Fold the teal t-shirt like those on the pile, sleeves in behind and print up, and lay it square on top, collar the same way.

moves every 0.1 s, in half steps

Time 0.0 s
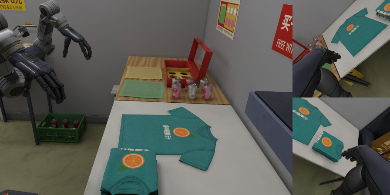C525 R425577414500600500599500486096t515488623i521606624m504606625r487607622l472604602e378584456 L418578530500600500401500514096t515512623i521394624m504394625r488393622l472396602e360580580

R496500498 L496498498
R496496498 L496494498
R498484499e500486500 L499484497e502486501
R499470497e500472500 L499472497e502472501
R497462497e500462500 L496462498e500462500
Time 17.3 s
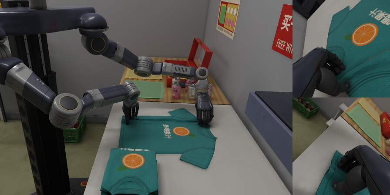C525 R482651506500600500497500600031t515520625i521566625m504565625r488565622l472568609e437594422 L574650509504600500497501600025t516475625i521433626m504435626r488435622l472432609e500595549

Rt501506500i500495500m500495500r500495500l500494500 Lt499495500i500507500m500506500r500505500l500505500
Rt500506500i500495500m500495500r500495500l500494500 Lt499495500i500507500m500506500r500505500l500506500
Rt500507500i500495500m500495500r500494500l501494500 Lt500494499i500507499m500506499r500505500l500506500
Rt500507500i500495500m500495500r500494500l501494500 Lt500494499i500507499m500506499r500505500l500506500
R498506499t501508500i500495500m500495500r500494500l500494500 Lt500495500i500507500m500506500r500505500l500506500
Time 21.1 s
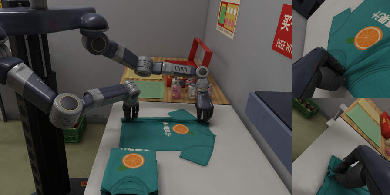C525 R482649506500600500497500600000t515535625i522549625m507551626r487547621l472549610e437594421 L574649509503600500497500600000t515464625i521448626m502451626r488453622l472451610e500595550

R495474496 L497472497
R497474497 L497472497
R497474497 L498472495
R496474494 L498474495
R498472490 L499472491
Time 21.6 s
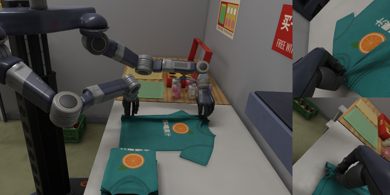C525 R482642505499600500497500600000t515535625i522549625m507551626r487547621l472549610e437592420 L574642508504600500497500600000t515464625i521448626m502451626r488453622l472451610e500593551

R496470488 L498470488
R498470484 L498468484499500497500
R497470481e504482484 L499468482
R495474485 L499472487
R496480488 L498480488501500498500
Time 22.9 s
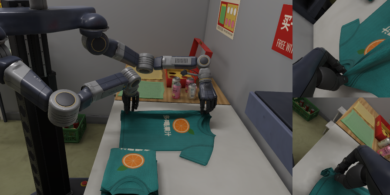C525 R482634500499600500497500600000t515535625i522549625m507551626r487547621l472549610e438588415 L574633503505600500497500600000t515464625i521448626m502451626r488453622l472451610e502591551

R497494497 L497492497
R497488492 L497488492
R499480487 L497480486
R499474482 L497476481e512484498
R498472478498498499500 L498472478
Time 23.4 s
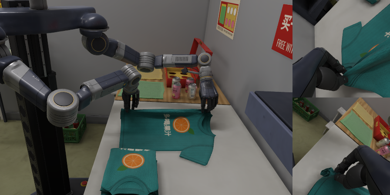C525 R482629497499600500497500600000t515535625i522549625m507551626r487547621l472549610e438587413 L574629500505600500497500600000t515464625i521448626m502451626r488453622l472451610e503589551

R498470478 L498470478
R498470478 L497470475
R497470477 L497470475
R497470475501500498500 L497470475
R498472473 L497470475
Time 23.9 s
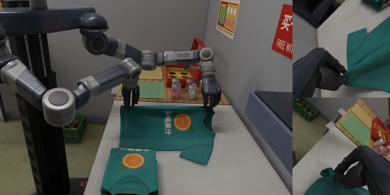C525 R483621490500600500496500600000t515535625i522549625m507551626r487547621l472549610e437584408 L574621493505600500497500600000t515464625i521448626m502451626r488453622l472451610e505586549

R497472475 L498470473
R498470473 L498470473
R498470473e499480482 L498470473
R498470473 L498470473
R498470473 L498470473
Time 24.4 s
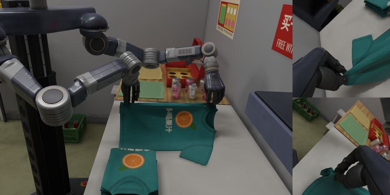C525 R483613483500600500496500600000t515536625i522549625m507551626r487547621l472549610e436580403 L575614485505600500497500600000t515464625i521448626m502451626r488453622l472451610e509582546

R499470471 L499470471
R497472471 L499470471
R498474473 L498472473
R498478480 L496478479
R496486488 L496484488
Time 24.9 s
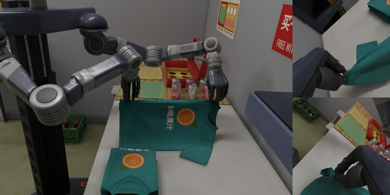C525 R483607476500600500496500600000t515536625i522549625m507551626r487547621l472549610e434577399 L575607479505600500497500600000t515464625i521448626m502451626r488453622l472451610e512578542

R496492494 L498490495
hold
hold
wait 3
L496500500
hold
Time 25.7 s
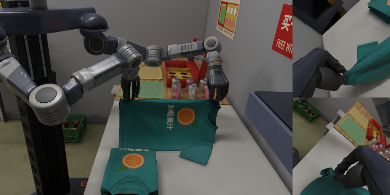C525 R483606475500600500496500600000t515536625i522549625m507551626r487547621l472549610e434577399 L575607478505600500497500600000t515464625i521448626m502451626r488453622l472451610e512578541

hold
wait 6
R497502497 L497500497
R496506494 L497504492e501496498
R498510490500502500500 L498510490
R496514488 L498510490
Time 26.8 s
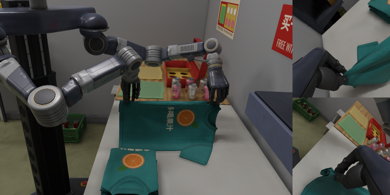C525 R483608474500600500497500600000t515536625i522549625m507551626r487547621l472549610e434578398 L575608477505600500497500600000t515464625i521448626m502451626r488453622l472451610e512578541

R496518488 L496514488
R496520490 L498518488
R497520492 L499518493
R496520494 L498516495
R496518498 L496518498
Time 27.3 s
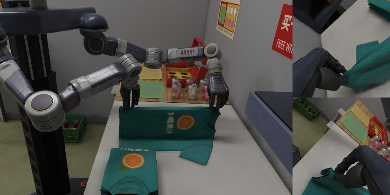C525 R483614471500600500497500600000t515536625i522549625m507551626r487547621l472549610e431581397 L575614474505600500497500600000t515464625i521448626m502451626r488453622l472451610e512580540

R497518503498500499500 L497518503498502499500
R497518507e503500503 L497516507
R496516509497500501500 L499516508496500500500
R496514509496500500500 L498516510
R495514511496500498500 L497512512496500498500
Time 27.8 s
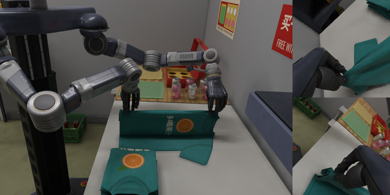C525 R483619473500600497497503600000t515535625i522549625m507551626r487547621l472549610e432582398 L575619476505600497497503600000t515464625i521448626m502451626r488453622l472451610e510584540

R496514516496500498500 L496510516496500498500
R495510522496500500500 L495508522496500500500
R497508529496500500500 L497508529496500500500
R497508533496500498500 L497508533496500498500
R494508534494500498500 L495508533496500500500
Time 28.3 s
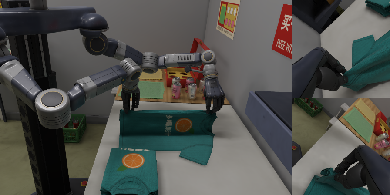C525 R483622481500600493497507600000t515535625i522549625m507551626r487547621l472549610e435582403 L575622483506600493497507600000t515464625i521448626m502451626r488453622l472451610e507587544

R495510533494500500500 L495508533496500500500
R497512529496500500500 L496510531496500500500
R495514528496500498500 L497512529496500500500e488504514
R496516526496500498500 L496514526496500498500
R496516526496500500500 L496516526496500498500
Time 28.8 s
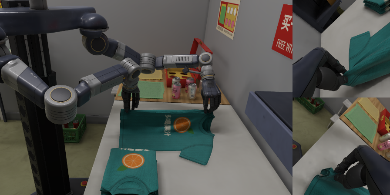C525 R483626489500599488497512599000t515535625i522549625m507551626r487547621l472549610e438582409 L574626492506599489497511599000t515464625i521448626m502451626r488453622l472451610e504590548

R494514524 L497514523496500500500
R497512518496502498500 L497512518496500500500
R497510512 L496508514
R496506509498500499500 L496504509
hold
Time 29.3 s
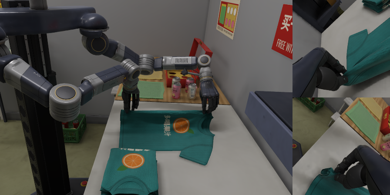C525 R483629493500599486497514599000t515535625i522549625m507551626r487547621l472549610e440582413 L574629496505599486497514599000t515464625i521448626m502451626r488453622l472451610e502592549

L497500501
hold
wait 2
R496504505 L498500504499500497500
R496508509 L498506510
R496514516497500501500e506496516 L496512516497498497500
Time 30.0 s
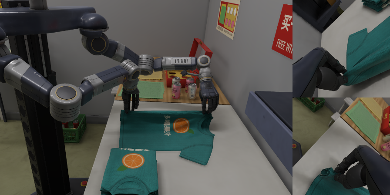C525 R483630494500599486497514599000t515535625i522549625m507551626r487547621l472549610e440583414 L575630497506599486498514599000t515464625i521448626m502451626r488453622l472451610e501593550

R496518520496500500500 L495518522495498496500
R496520524496498498500 L496520524
R496522526496498498500 L496520524497500497500
R496520526496500498500 L496520526495498496500
R496518526496500500500 L496518526494498498500
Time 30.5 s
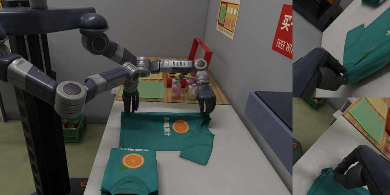C525 R482636500501598482497518598000t515535625i522549625m507551626r487547621l472549610e442583421 L574636503510598482497518598000t515464625i521448626m502451626r488453622l472451610e497596552

R496518526496500500500 L497516527496500500500
R496516526496500498500 L497516527496500500500
R496514526496500498500 L496514524496500498500
R494514526496500500500 L496512524496500498500
R494514526496500500500 L496512526496500500500
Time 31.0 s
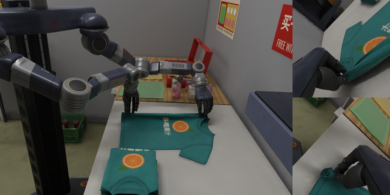C525 R482641507500598478497522597000t515535625i522549625m507551626r487547621l472549610e443583429 L574641510510597478497523597000t515464625i521447626m502451626r488453622l472451610e496598553

R496514526496500498500 L496514526496500500500
R496514526496500498500 L496514526496500498500
R495514528496500500500 L497512529496500498500
R496514531496500500500 L497512529496500500500
R496514531496500498500 L497512529
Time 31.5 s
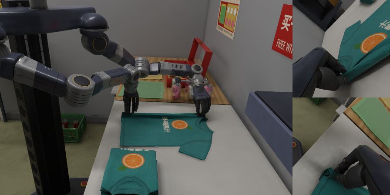C525 R482645515500597474496526596000t515535625i522549625m507551626r487547621l472549610e444583439 L574645518510596474497527596000t515464625i521447626m502451626r488453622l472451610e496597553

R497512529496500498500 L496512526498500499500
R496512524496500498500 L496510524496500498500
R497508518 L496508520
R495506513498500499500 L496504514498500499500
R495502507
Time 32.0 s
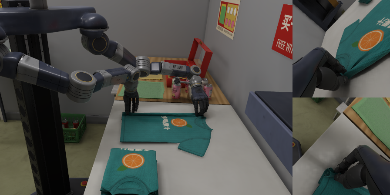C525 R482648521501596471496529596000t515535625i522549625m507551626r487547621l472549610e444583447 L574648524510595471497529596000t515464625i521447626m502450626r488453622l472451610e497596553

hold
hold
hold
Rt505538481i497481491m498489494r500503501l499503500 L497498501t505463480i498523489m503509494r500497500l500498500
R497498501t502517493i499500498m497503498r500509501l498512502 Lt502485493i499504497m502496498r499489501l498488502
R497496501t500490499i500521501m497521500r499526502l499524501 L497496501t500512500i500483500m502478500r498474501l499476501
